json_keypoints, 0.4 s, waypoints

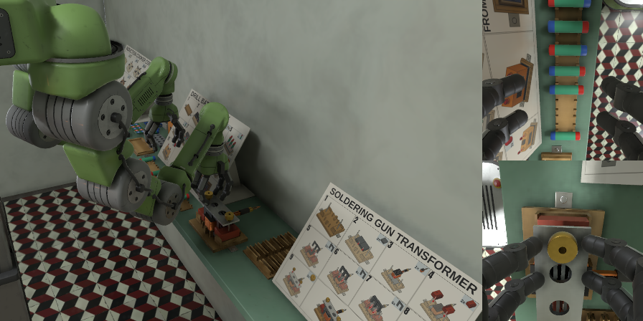R 468 77 102, 0 0 -100, 100 7 0, 33, tips 18 -25 146, 18 25 146, -18 26 146, -18 -25 146. L 442 369 154, 0 0 -100, -100 1 0, 66, tips 18 41 146, 18 -41 146, -18 -41 146, -18 41 147. Base. Camera -46 -850 787, 49 74 -47, 85 -52 6
{"right": {"points": [468.4, 76.5, 222.3, 441.4, 74.7, 102.4, 494.5, 78.4, 102.2], "thumb": [18.1, -24.6, 146.0], "index": [18.4, 24.7, 146.2], "middle": [-18.4, 25.5, 146.0], "ring": [-18.4, -25.4, 146.1]}, "left": {"points": [441.9, 369.2, 273.9, 399.2, 369.9, 153.8, 484.9, 369.0, 154.0], "thumb": [18.4, 41.0, 146.4], "index": [18.4, -40.7, 146.3], "middle": [-18.4, -40.9, 146.3], "ring": [-18.4, 40.9, 146.7]}, "base": [0.0, 0.0, 0.000]}

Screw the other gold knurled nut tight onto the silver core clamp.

{"right": {"points": [477.0, 77.8, 223.9, 454.7, 63.7, 103.9, 499.6, 91.8, 103.9], "thumb": [18.0, -24.5, 146.1], "index": [18.4, 25.0, 146.5], "middle": [-18.4, 25.7, 146.5], "ring": [-18.4, -25.2, 145.7]}, "left": {"points": [441.9, 368.7, 274.0, 398.9, 369.7, 153.9, 485.4, 368.8, 154.1], "thumb": [18.4, 41.0, 146.3], "index": [18.4, -41.4, 146.3], "middle": [-18.4, -41.3, 146.3], "ring": [-18.4, 41.3, 146.8]}, "base": [0.0, 0.2, 0.000]}
